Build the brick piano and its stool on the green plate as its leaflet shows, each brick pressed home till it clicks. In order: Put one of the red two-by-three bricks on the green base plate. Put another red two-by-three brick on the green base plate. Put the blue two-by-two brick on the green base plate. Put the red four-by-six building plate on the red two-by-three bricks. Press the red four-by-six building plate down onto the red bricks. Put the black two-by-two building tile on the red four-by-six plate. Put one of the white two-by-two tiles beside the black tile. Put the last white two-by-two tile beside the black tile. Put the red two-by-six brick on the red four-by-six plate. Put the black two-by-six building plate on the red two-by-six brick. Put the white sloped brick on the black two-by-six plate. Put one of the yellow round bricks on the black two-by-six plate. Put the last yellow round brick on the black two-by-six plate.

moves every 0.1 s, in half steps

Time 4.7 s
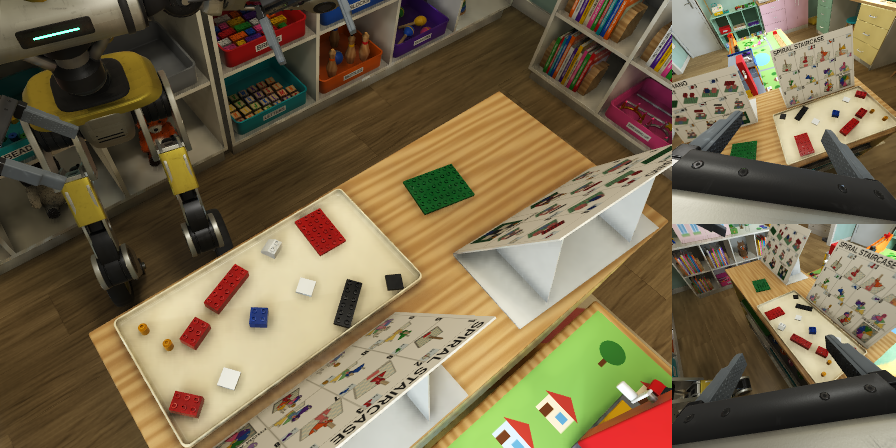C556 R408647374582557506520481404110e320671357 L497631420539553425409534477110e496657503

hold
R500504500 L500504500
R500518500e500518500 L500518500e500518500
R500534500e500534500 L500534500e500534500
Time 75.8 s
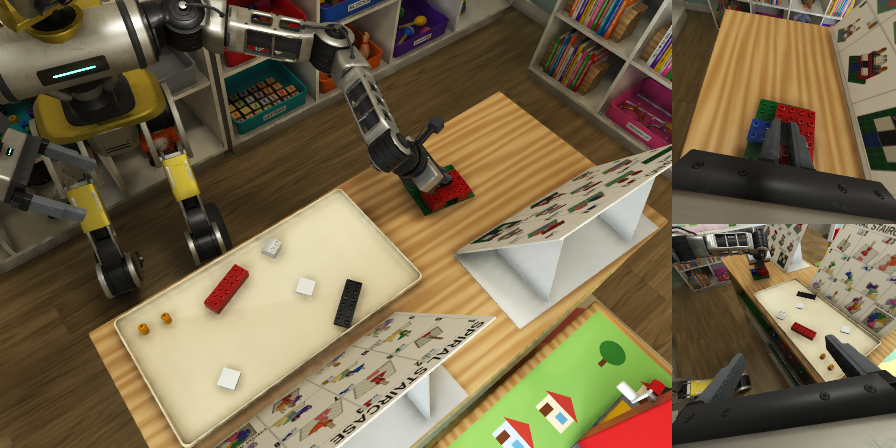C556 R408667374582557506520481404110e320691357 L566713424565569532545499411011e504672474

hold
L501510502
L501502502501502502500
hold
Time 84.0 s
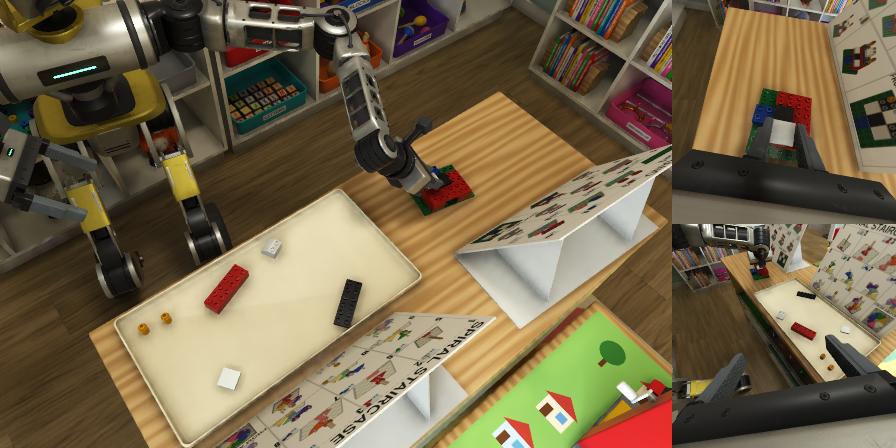C556 R408667374582557506520481404110e320691357 L559710420564570531544500410030e505662472

L496512502
L496514502501498502500
L498510501
L500506500
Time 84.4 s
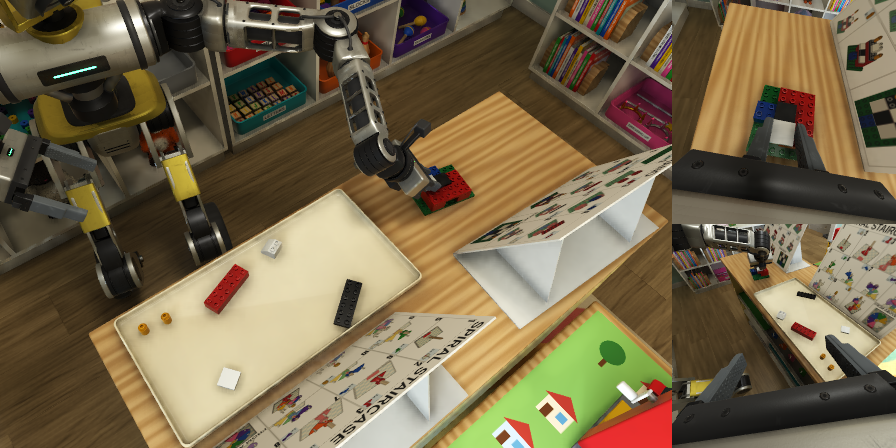C556 R408667374582557506520481404110e320691357 L558713421564570532545500411030e505663472

L503506501
L502506499
L502504499
hold
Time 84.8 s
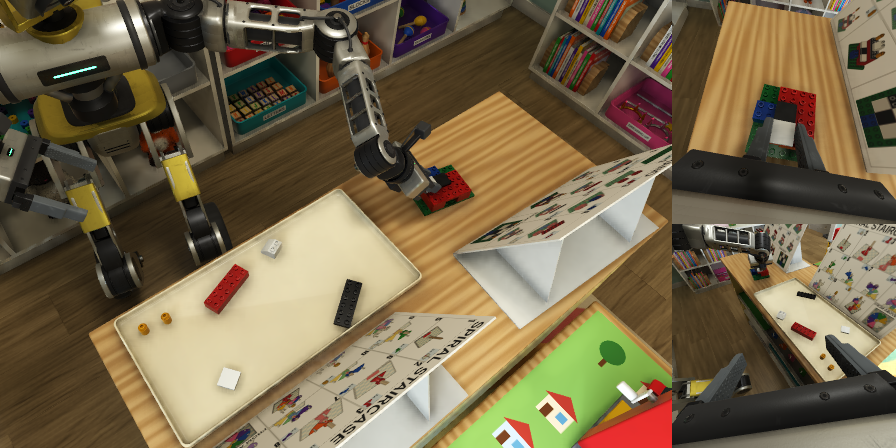C556 R408667374582557506520481404110e320691357 L559714420564570532545500410030e505663472

L501502502
L499502503
L496504502
L498508501
L502512499
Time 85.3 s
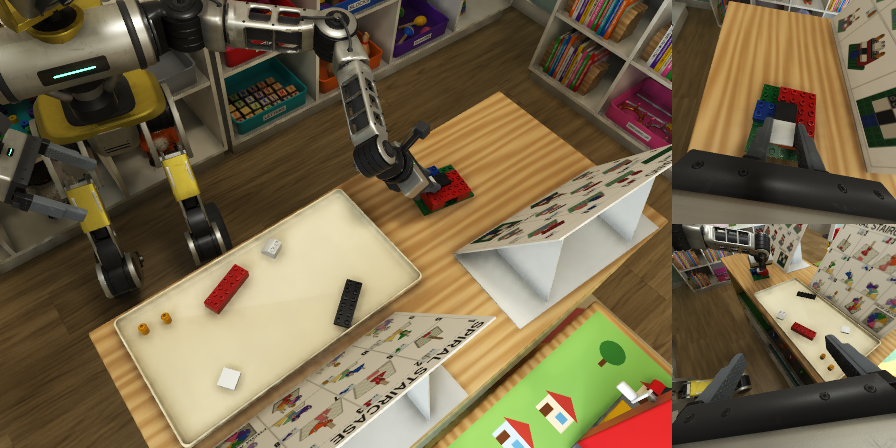C556 R408667374582557506520481404110e320691357 L558714421564570532545500410030e505663472

L502516499
L502520499499500503500
L502510499
L502504499
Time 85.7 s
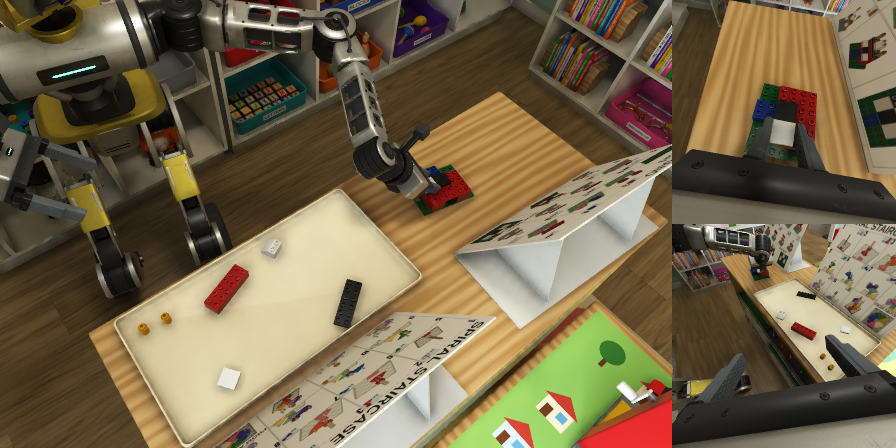C556 R408667374582557506520481404110e320691357 L558714421564570532545500411030e505663471

L502502499500500500500
hold
L500502500
hold
L500502500498500501510
hold
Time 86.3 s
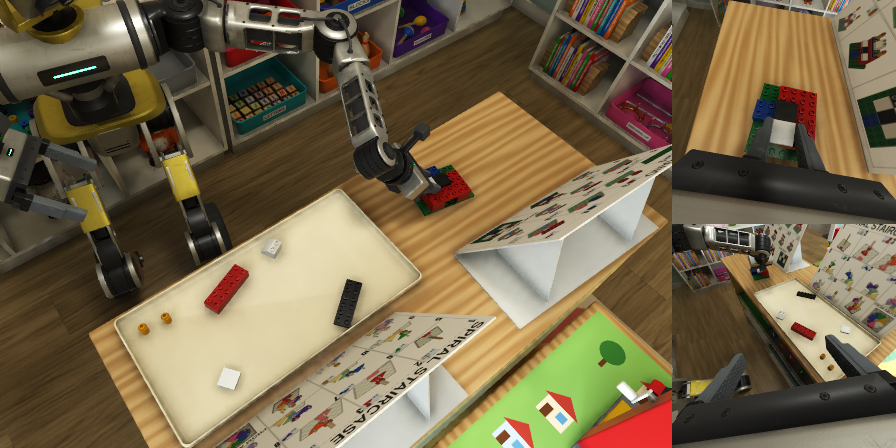C556 R408667374582557506520481404110e320691357 L559715421564570532545500411039e505663472

L500502500500500500500
hold
L500498500
L500490500
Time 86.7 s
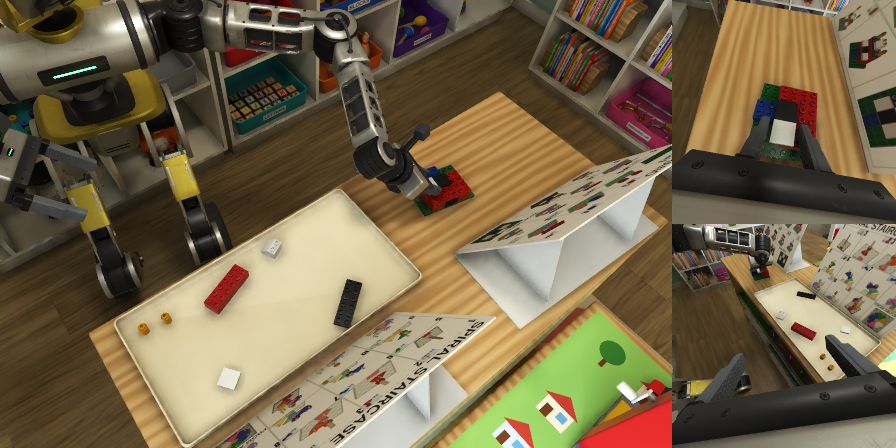C556 R408667374582557506520481404110e320691357 L559715421564570532545500411040e505663472

L500480500
L498484501499500498500
hold
L500500500
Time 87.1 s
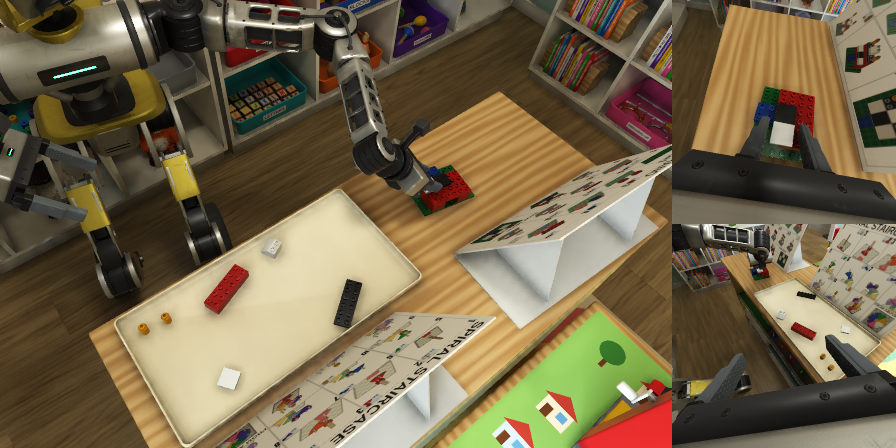C556 R408667374582557506520481404110e320691357 L558712421564570532545500410040e505663472

L502500499500500500471
hold
hold
hold
L500502500
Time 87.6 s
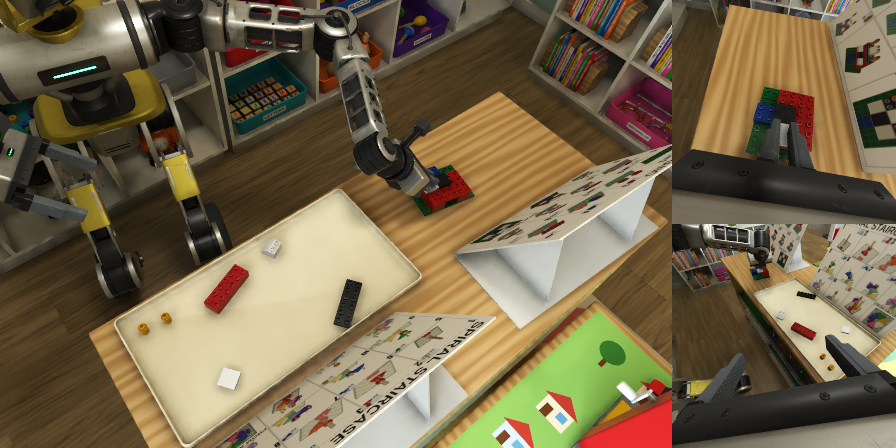C556 R408667374582557506520481404110e320691357 L559712421564570532545500410011e505663472

L500508500
L500516500501500502500
L500518500499500503500
L497518499
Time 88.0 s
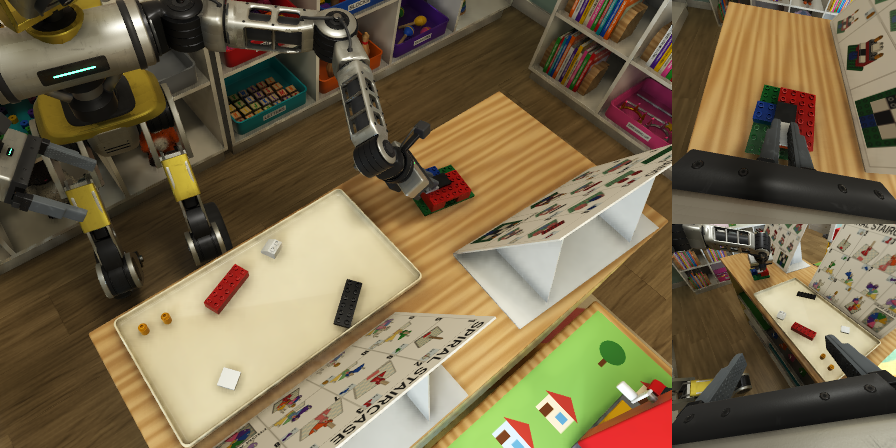C556 R408667374582557506520481404110e320691357 L559713420564570532545500411011e505663472

L498520501
hold
L502510504
L502502504
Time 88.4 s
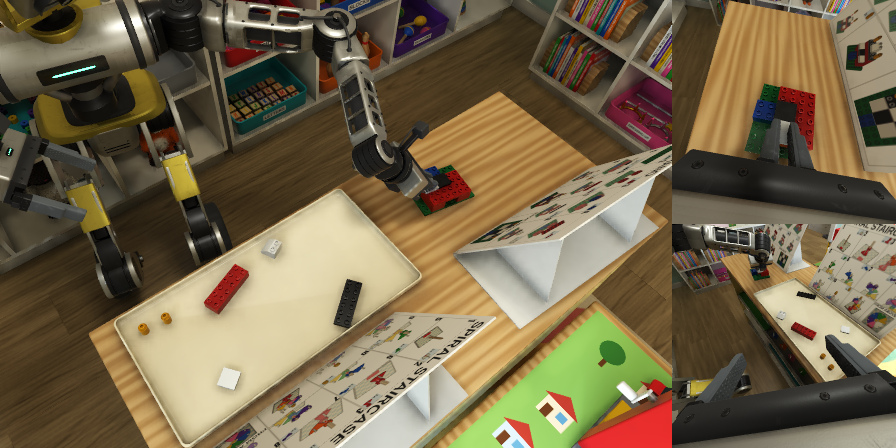C556 R408667374582557506520481404110e320691357 L558713420564570531545499410011e505663472

L501500502501500502500
hold
hold
L500490500500500500500
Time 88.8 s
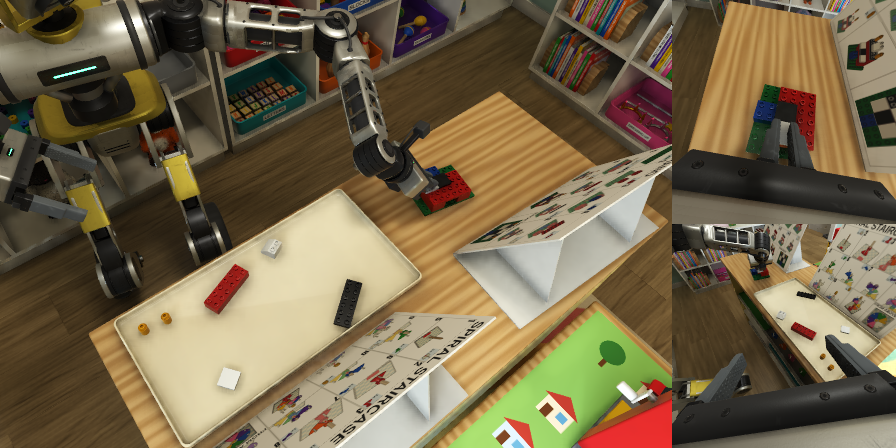C556 R408667374582557506520481404110e320691357 L558713421564570532545500410011e505663472

L500478500500502500534
L496474491500512500500
L487480482500522500500
L477484469500528500500
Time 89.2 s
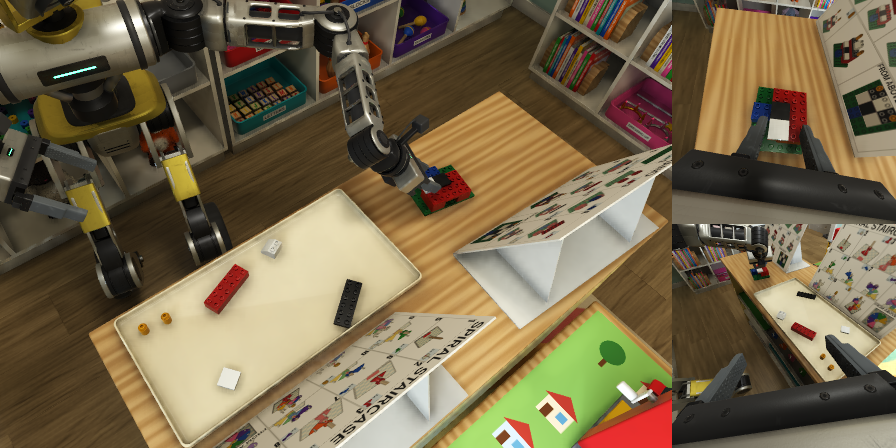C556 R408667374582557506520481404110e320691357 L557709418566570526536500407045e505662474

L467486456500534500500
L458488446502536499500
L451490441500536500500e501492493
L448492438500536500500e500492491
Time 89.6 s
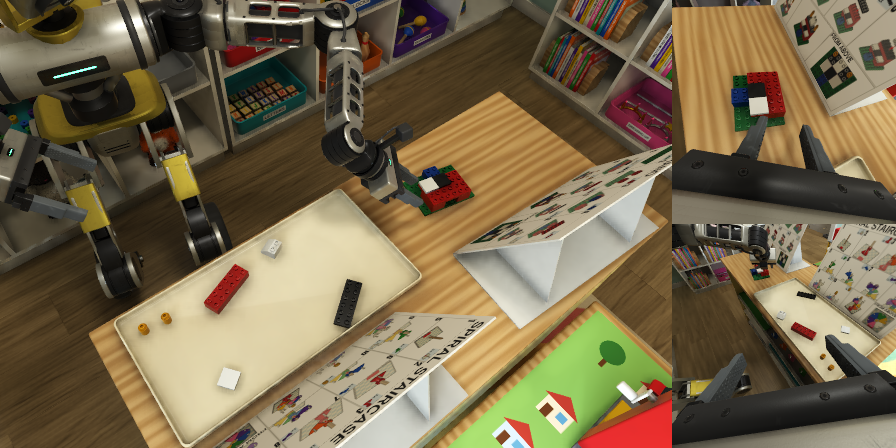C556 R408667374582557506520481404110e320691357 L547706405571570505507500400045e505661475

L448494438500536500500e501496487
L447496436500536500500
L447496436500536500500
L448496438500536500500
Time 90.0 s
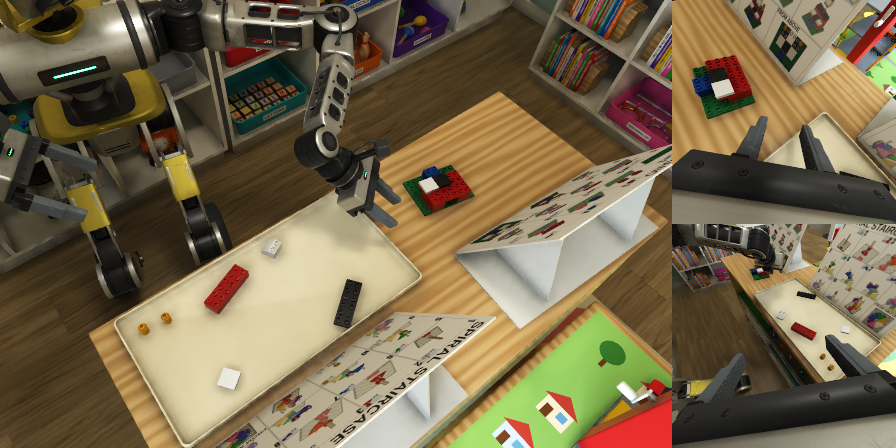C556 R408667374582557506520481404110e320691357 L536705393571570488483500402045e505660471

L446498439500536500500
L445498437500536500500
L445498437500536500500
L444498440498536501500
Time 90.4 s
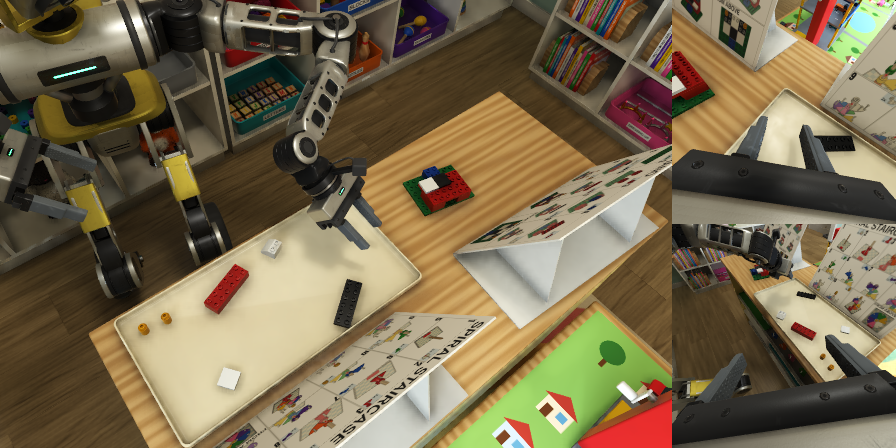C556 R408667374582557506520481404110e320691357 L523704377564570467453501412045e505661466

L444500440498536501500e498494477
L443500438500536500500
L443498438500536500500
L444500440500536500500
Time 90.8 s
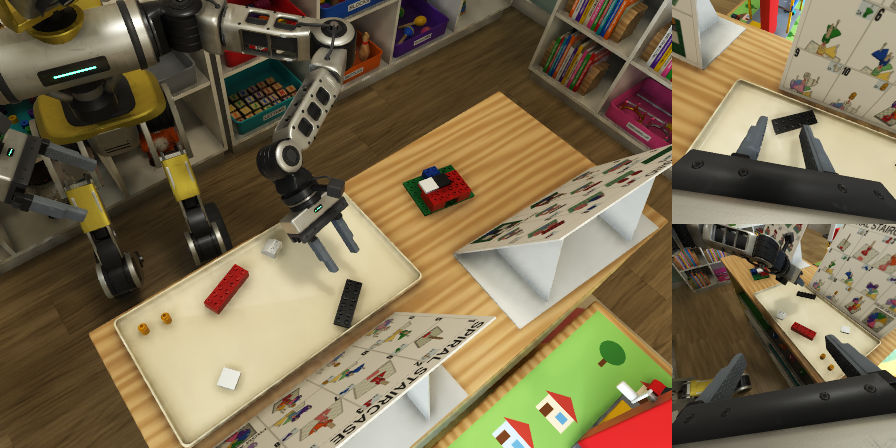C556 R408667374582557506520481404110e320691357 L512704365554570452433500426045e504660460

L442502440500536500500
L442502440498536501500
L442500440498536501500e492496468
L441502441500536500500
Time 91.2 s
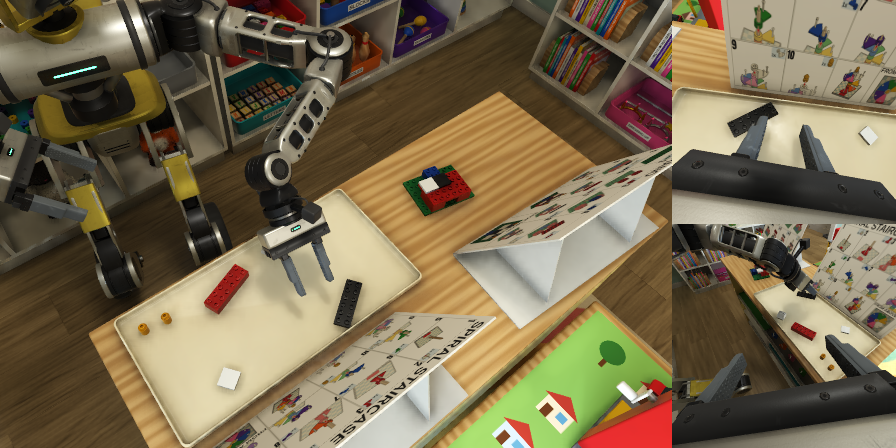C556 R408667374582557506520481404110e320691357 L499704352538569439415500447045e502661453

L441502441500536500500
L441504443500536500500
L441504443498536501500
L441504443498536501500
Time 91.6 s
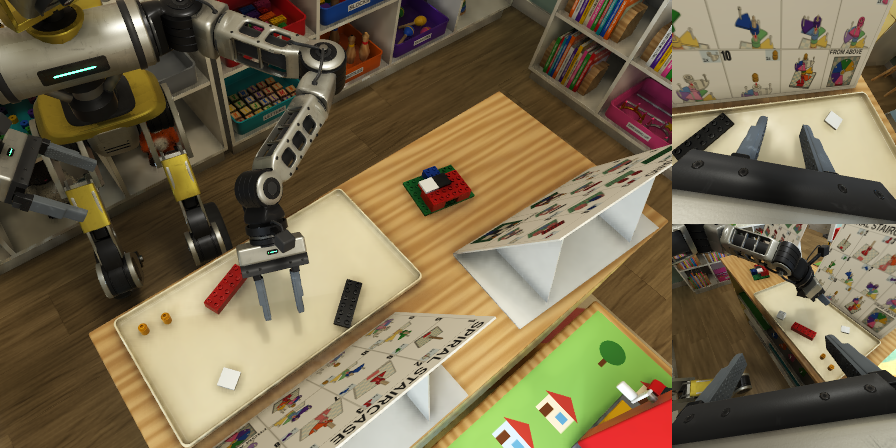C556 R408667374582557506520481404110e320691357 L484705337518569430403500475045e499661445

L441506443500536500500e480496456
L441506443500536500500
L442506445498536501500
L444508449498536501500
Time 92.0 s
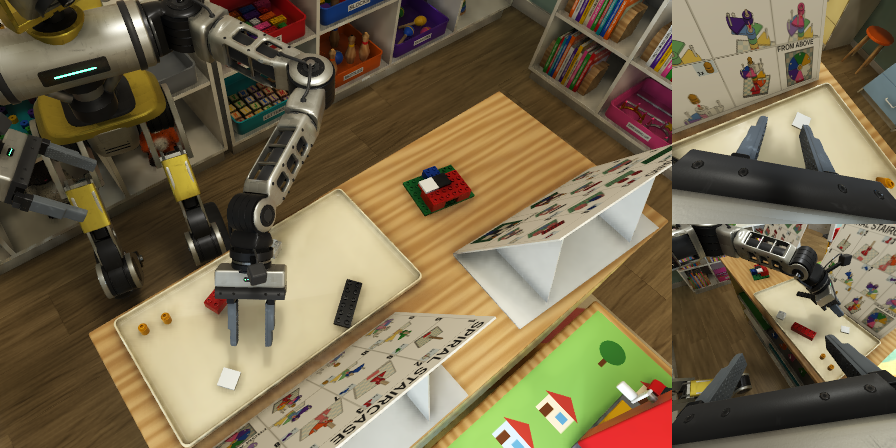C556 R408667374582557506520481404110e320691357 L473706326500569428400500499045e494662434

L447512451499536498500
L456518461499532498500
L468520473500526500500
L483524488500516500500
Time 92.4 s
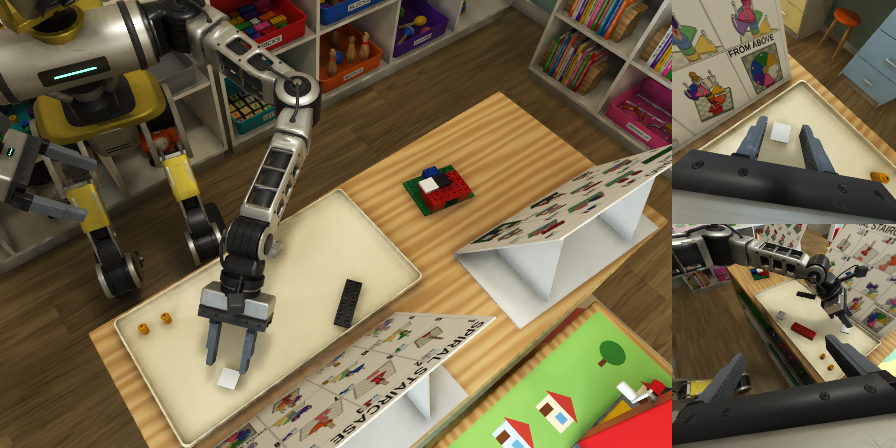C556 R408667374582557506520481404110e320691357 L463710317482569430403500525045e488665426

L496526495
L502520499
L501510502
hold
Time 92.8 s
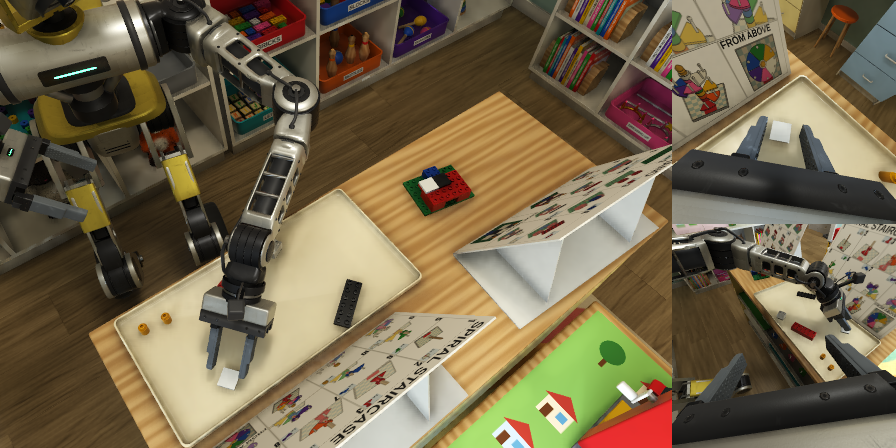C556 R408667374582557506520481404110e320691357 L463714317482569430403500526045e487668426

L500502500
hold
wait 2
L499514492500498500500
L498528486
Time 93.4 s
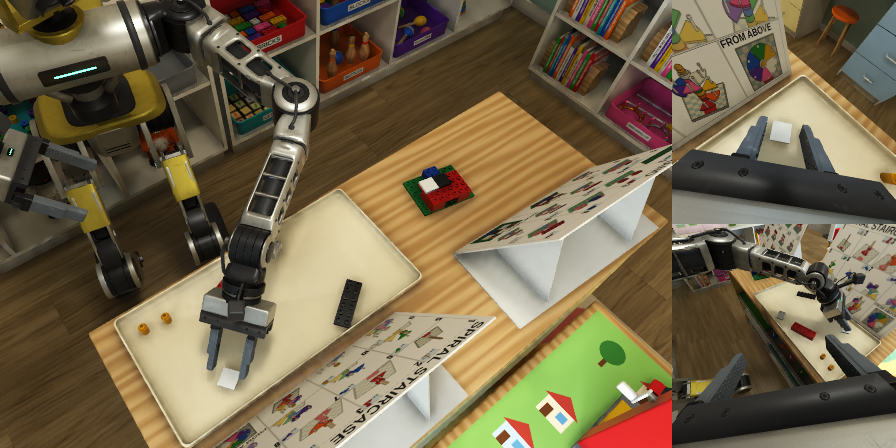C556 R408667374582557506520481404110e320691357 L463715316482569430403500525045e487668425

L497532488
L500524496498500501500
L500514500
hold
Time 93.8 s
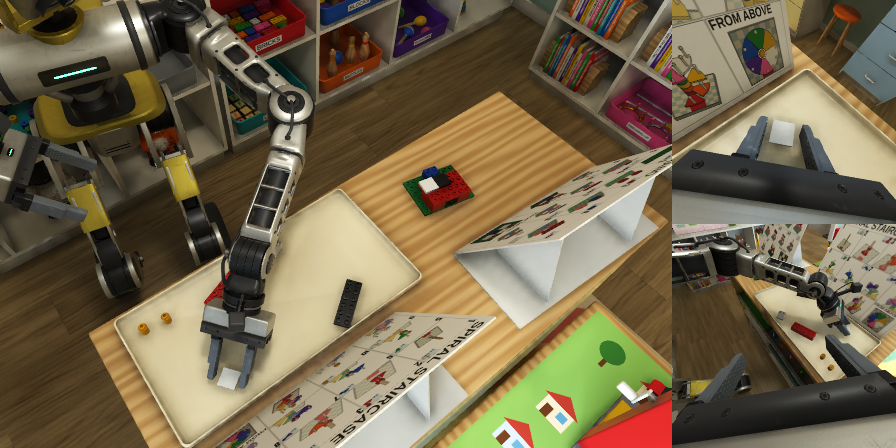C556 R408667374582557506520481404110e320691357 L462721315482569429403500525045e485672424

hold
L500500500500500500490
hold
hold
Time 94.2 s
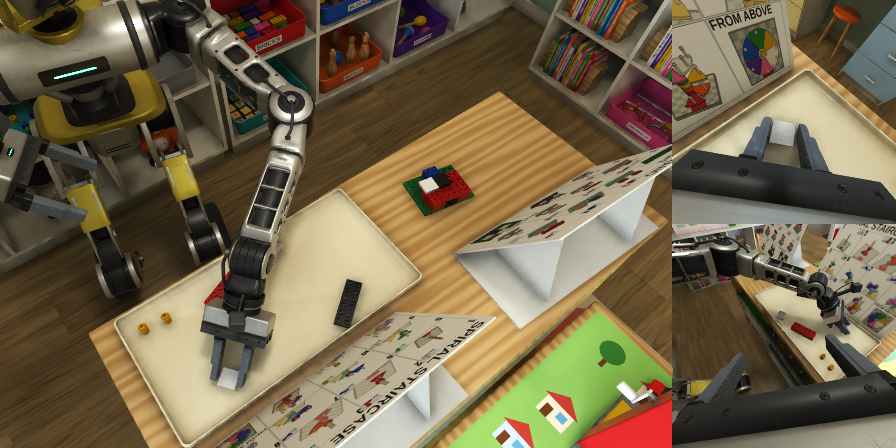C556 R408667374582557506520481404110e320691357 L462721315482568429403500525035e485672424

hold
L500500500500500500464
hold
hold
hold
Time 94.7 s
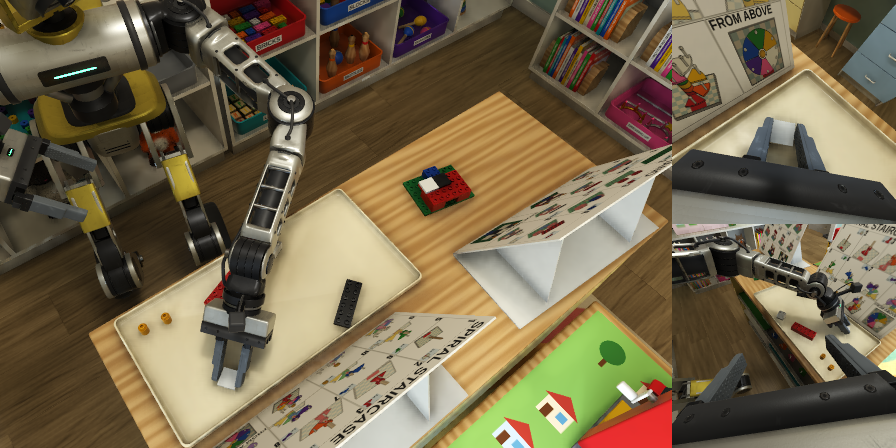C556 R408667374582557506520481404110e320691357 L462721315482568429403500525030e485672424

L500488500
L500478500
L500470500
L501466502500498500500
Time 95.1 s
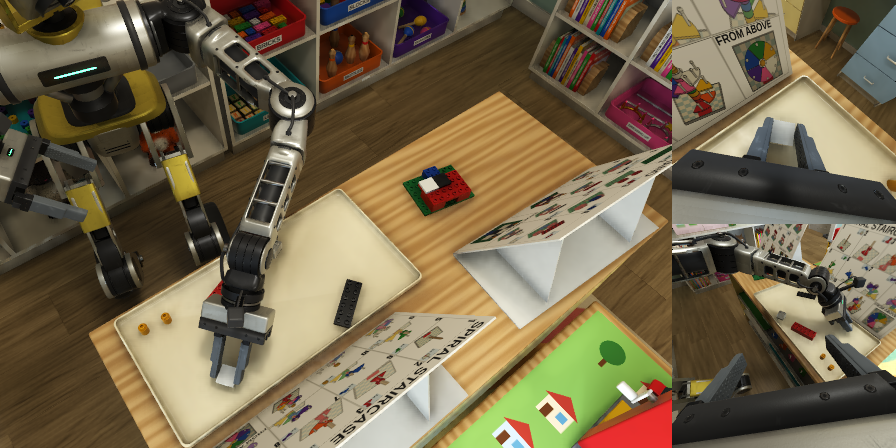C556 R408667374582557506520481404110e320691357 L462716315482568429403500524030e485670424

L512464512500488500500
L528464523500478500500
L543470537500472500500e530462532
L555476548501466502500e534470546
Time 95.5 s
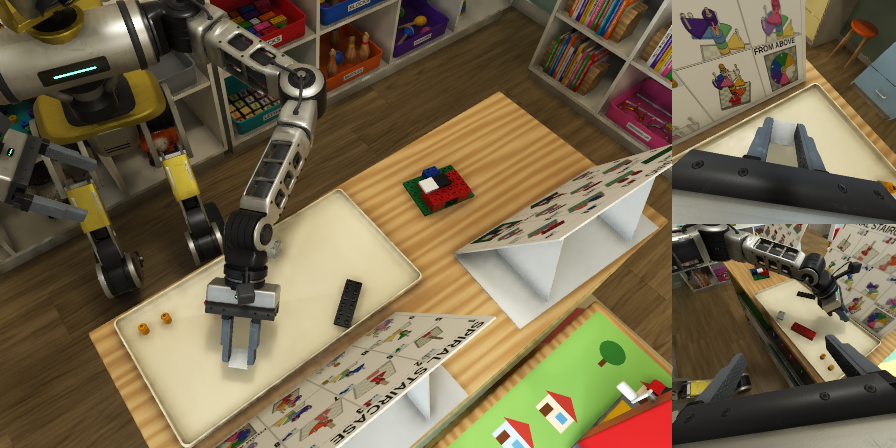C556 R408667374582557506520481404110e320691357 L469708321495568427400500507030e490663429

L562480555501464502500e535480548
L563486557502464499500
L564488559502464499500
L564484559500464500500
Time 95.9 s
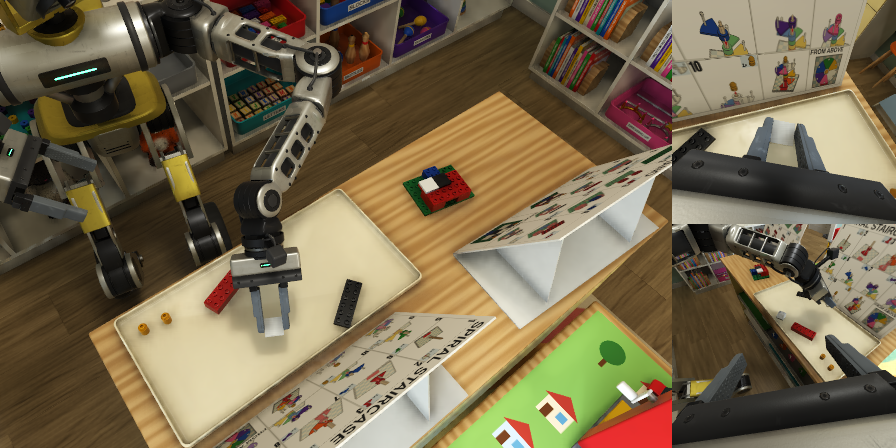C556 R408667374582557506520481404110e321692357 L482705332513569428402500483030e497660440

L565490561500464500500
L565492561500464500500
L562492560501464502500
L563492562501464502500e513492538
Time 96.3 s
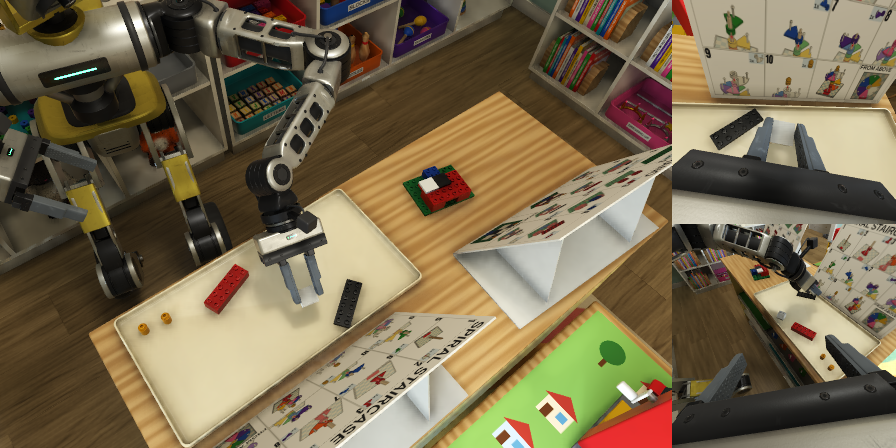C556 R408667374582557506520481404110e321692357 L498703348533569436412499453030e501660450

L563494562502464499500e511488539
L564496563502464499500
L564498563500464500500
L563496562500464500500
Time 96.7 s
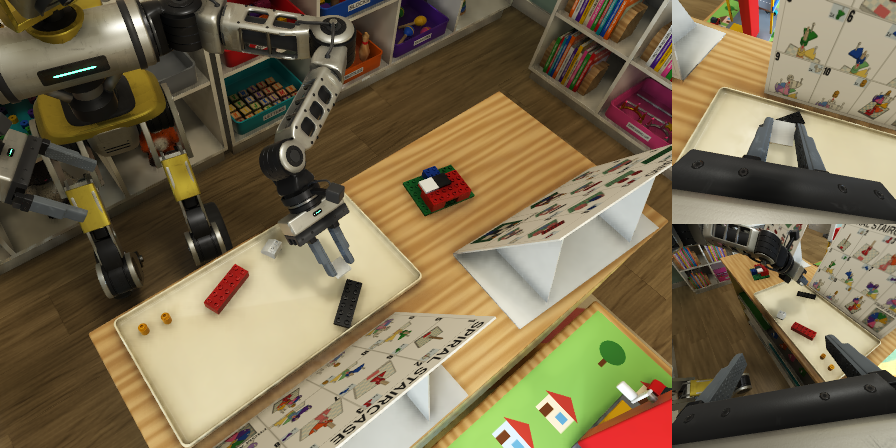C556 R408667374582557506520481404110e320691357 L512702362550569447428499431030e504658459

L561496562502464499500
L562496564502464499500
L563496566500464500500
L562498564500462500500
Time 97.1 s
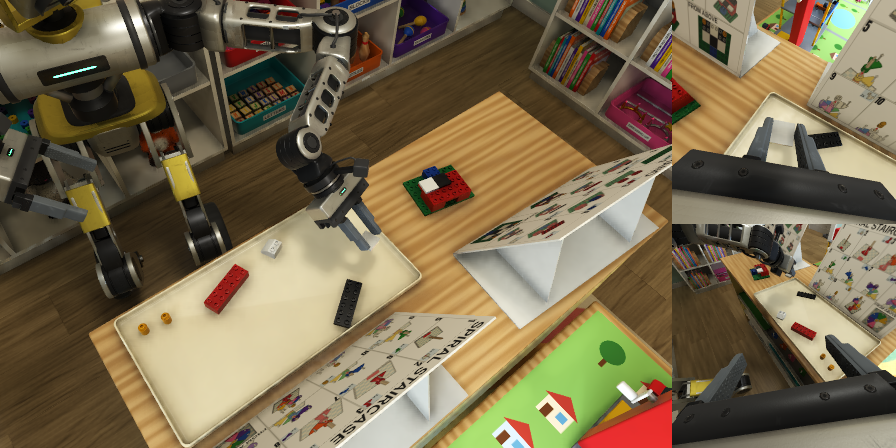C556 R408667374582557506520481404110e320691357 L526701376563569463450500414030e505659467

L562498564500462500500e500496524
L560500565500464500500e501494522
L561498567500464500500e501496526
L560500565502464499500
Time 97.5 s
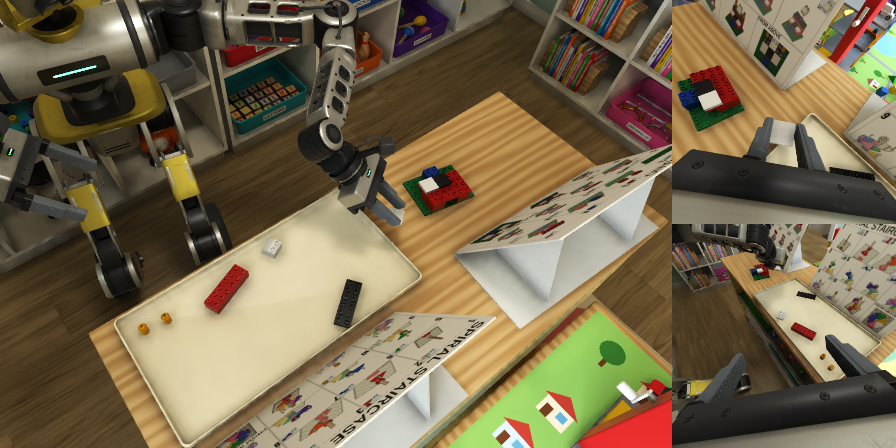C556 R408667374582557506520481404110e320691357 L539700391570569482476500403030e505658472

L558502566502464499500
L558502566500464500500
L558502566500464500500
L558502566500464500500
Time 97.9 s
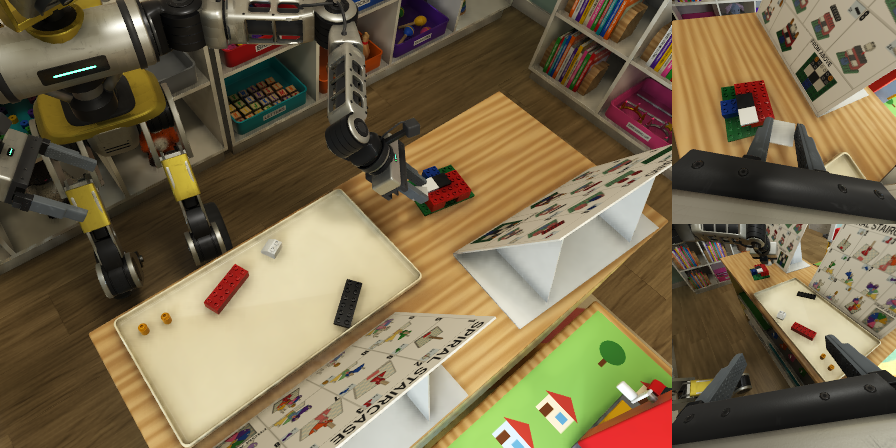C556 R408667374582557506520481404110e320691357 L550701404572569500500500400030e505659476

L556504567500464500500
L556506565500464500500
L552508562502464499500
L548510557502466499500
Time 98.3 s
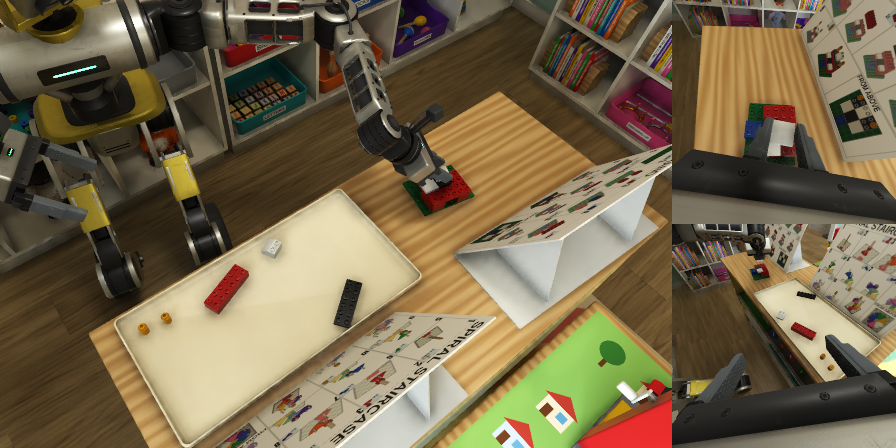C556 R408667374582557506520481404110e320691357 L564703420569569523531501405030e505659477

L539514548499470498500
L529518535499474498500
L515524519
L504526505500496500500e501500493
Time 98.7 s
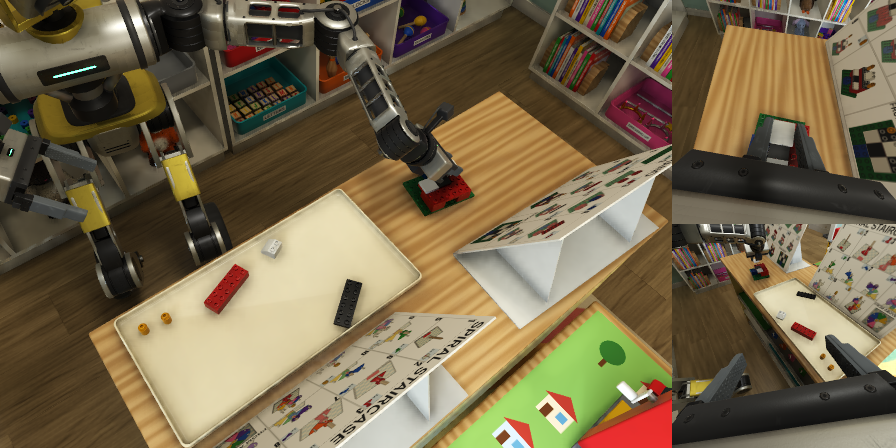C556 R408667374582557506520481404110e320691357 L569707427565569533545500411030e505661475

L500518500
L499508498
hold
L500502500
hold
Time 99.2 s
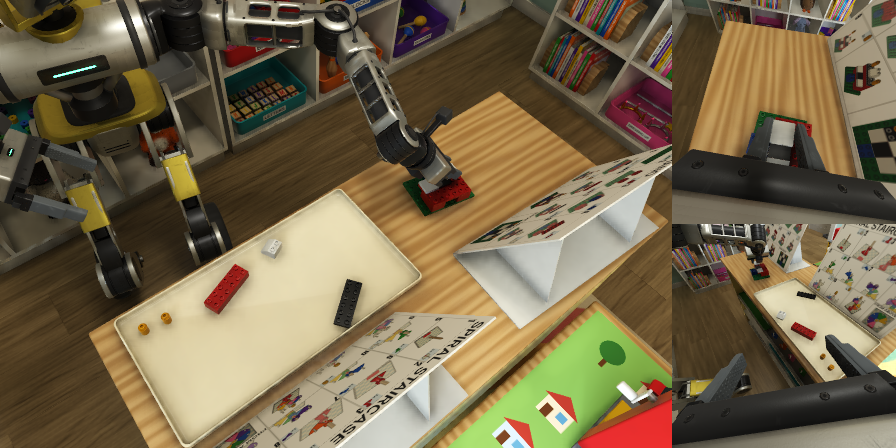C556 R408667374582557506520481404110e320691357 L569709426565569533545500411030e505661474

hold
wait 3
L515508504
L527516507
L520518506
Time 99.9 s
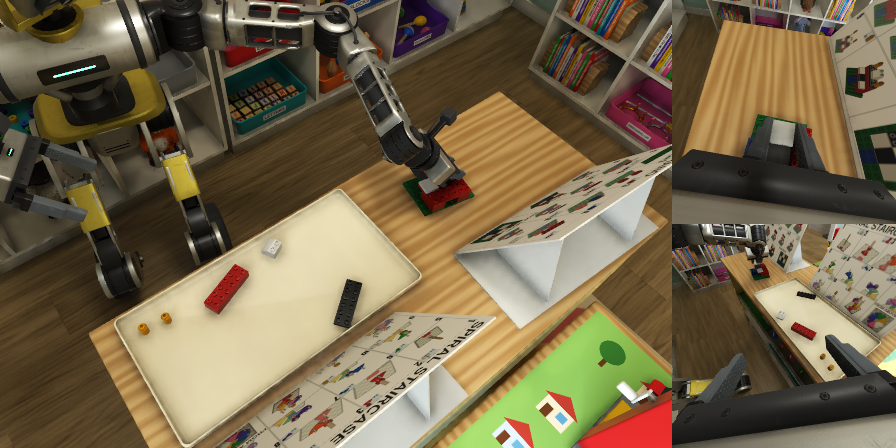C556 R408667374582557506520481404110e320691357 L572711427565569533545500411030e505661473

L505514502
L499508498
L499506498
L498506501
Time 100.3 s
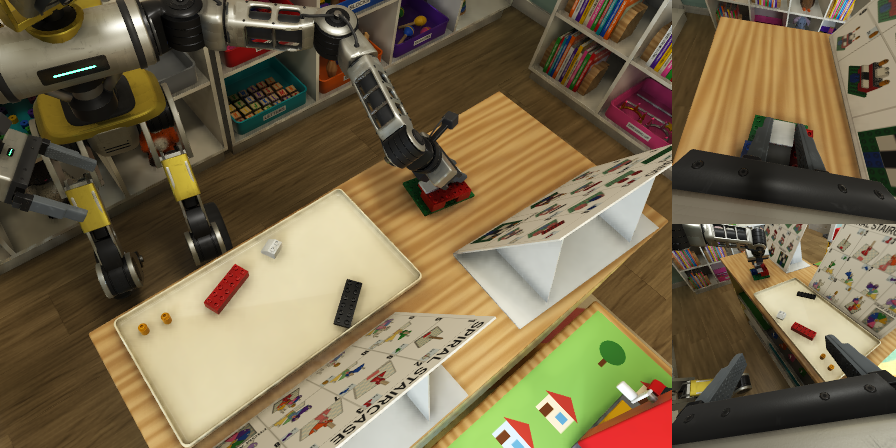C556 R408667374582557506520481404110e320691357 L573713427565569533545500411030e505662473

L496504502
L497502499
L499502498
L502502499
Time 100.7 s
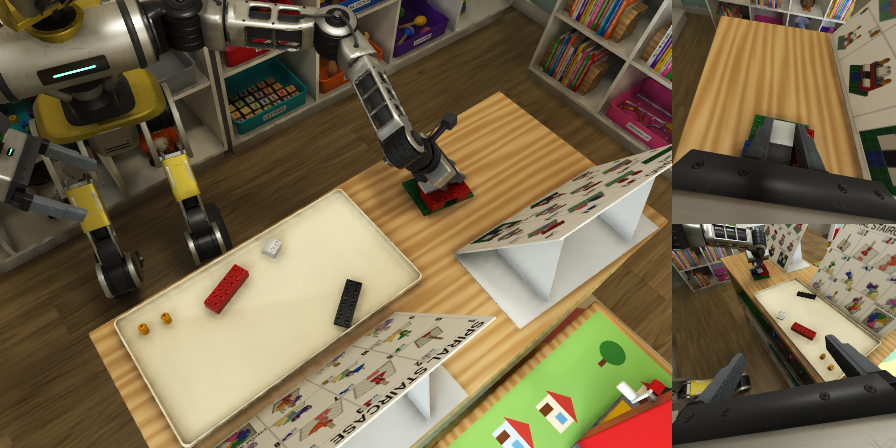C556 R408667374582557506520481404110e320691357 L573713428565568533545500411030e505662473

L504504498
L502508499
L500512500
L500518500499500503500
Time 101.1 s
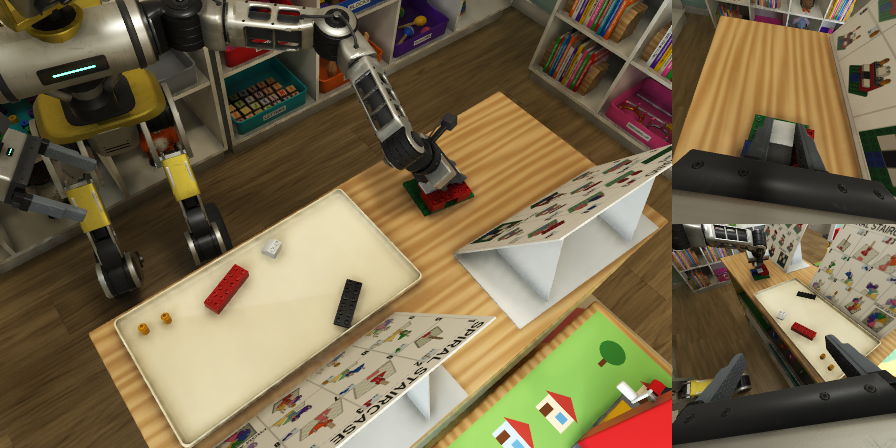C556 R408667374582557506520481404110e320691357 L573714427566568533545500411030e505662472

L500520500
L500510500
L500504500501500502500
hold
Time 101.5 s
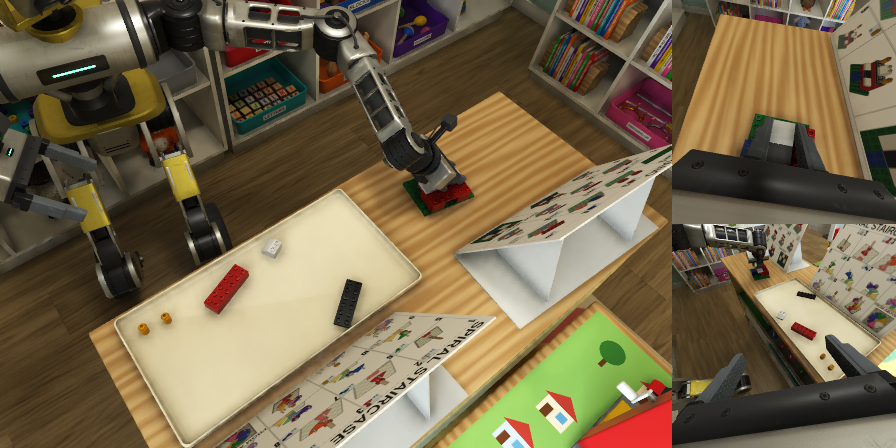C556 R408667374582557506520481404110e320691357 L573714427565568533545500411030e505663472

hold
L500502500500500500510
hold
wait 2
L501498502
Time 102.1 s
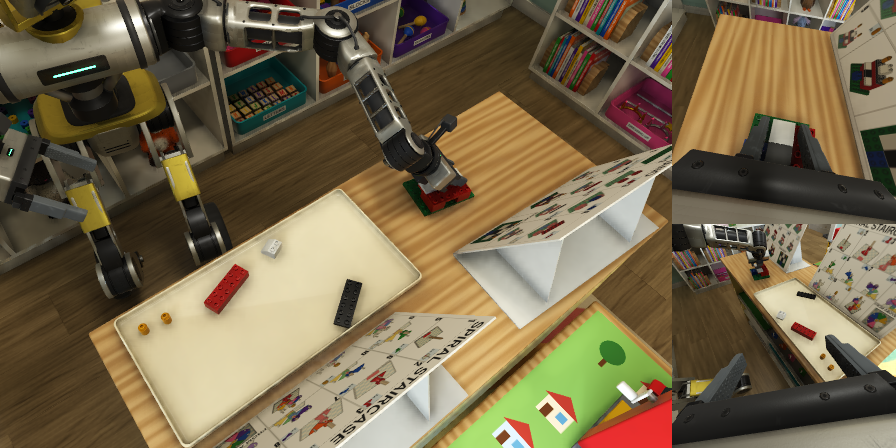C556 R408667374582557506520481404110e320691357 L573715427565568533545500411040e505663472

L500490500
L499480498
L499484498500502500500
hold
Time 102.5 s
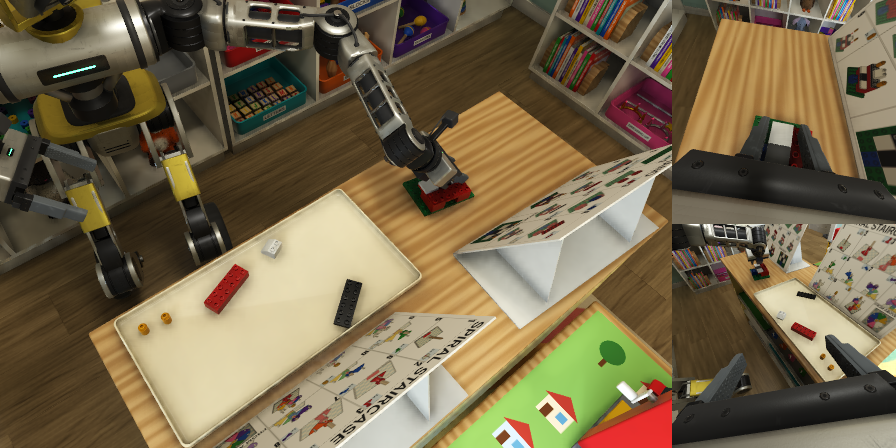C556 R408667374582557506520481404110e320691357 L573712427565568533545500410040e505662473

hold
L500500500500500500471
hold
hold
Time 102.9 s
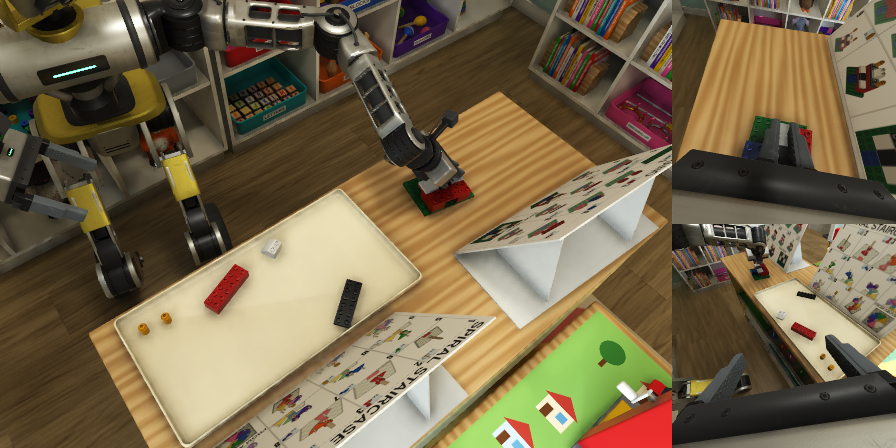C556 R408667374582557506520481404110e320691357 L573712427565568532544500410011e505662473

hold
L500502500
L500508500
L500516500499500503500
L500520500
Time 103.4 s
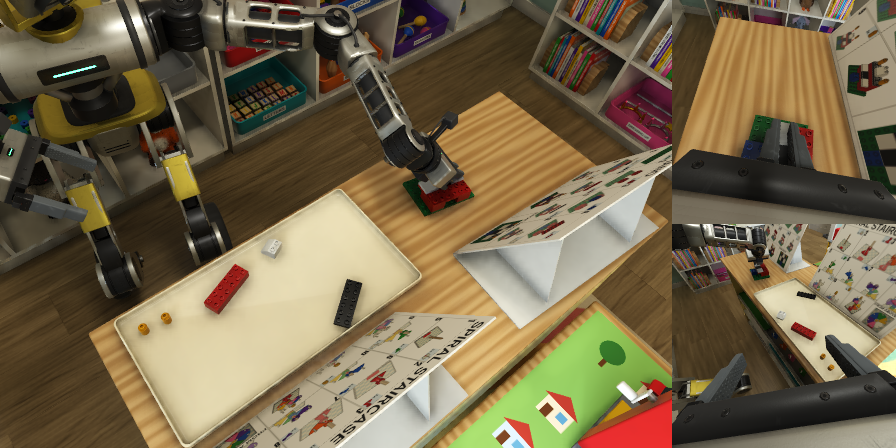C556 R408667374582557506520481404110e320691357 L573713427565569532544500410011e505662473

L498520501499500503500
L498520501
hold
L501510502
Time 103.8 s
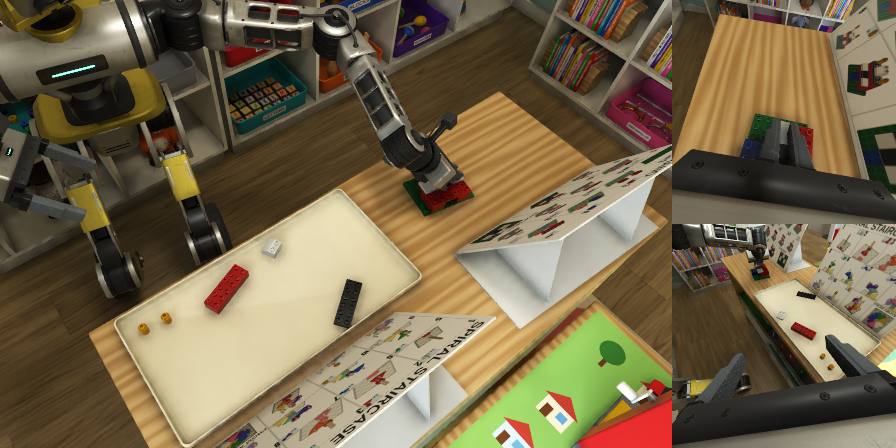C556 R408667374582557506520481404110e320691357 L573713427565569532545499410011e505662473

L501502502503500501500
L502500504
hold
hold
hold
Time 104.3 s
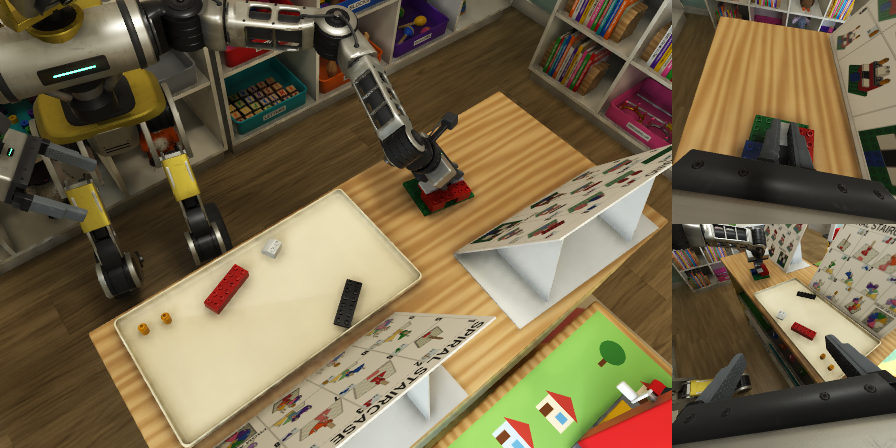C556 R408667374582557506520481404110e320691357 L573713427565569532545500410011e505662473

L500490500
L497478499500500500540
L487474491499506503540
L475476483499512503540
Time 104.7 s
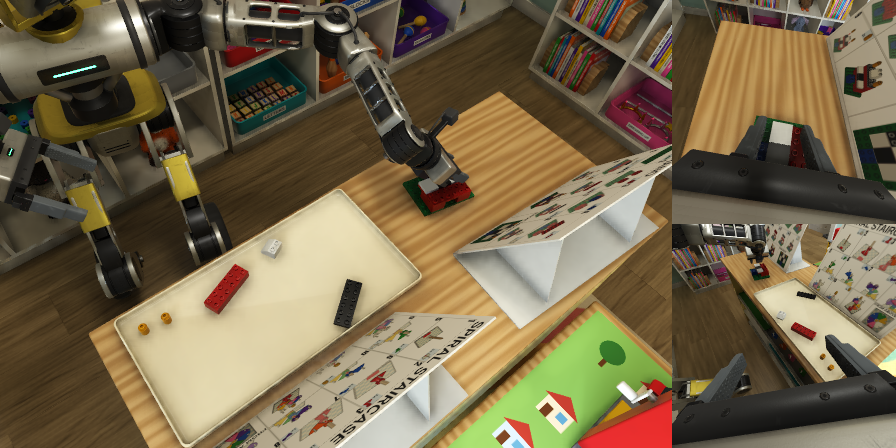C556 R408667374582557506520481404110e320691357 L572710427565569531543500410051e505661474

L455480474499518503540
L438484464497520503537
L423488456498520505500
L413490449500520504500e501492497
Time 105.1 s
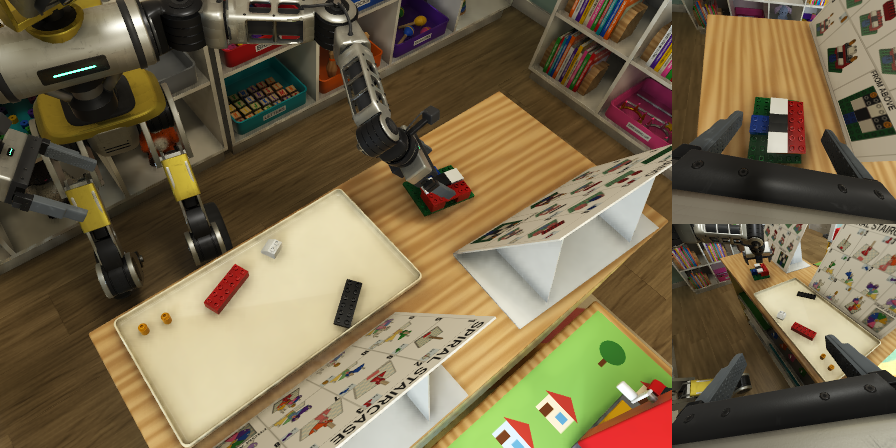C556 R408667374582557506520481404110e320691357 L558706419567571520529500404109e505660478

L408492447500520504500e503492488
L405494446500520504500e503496481
L405496446500520504500e500498476
L406496448498520505500e497496469
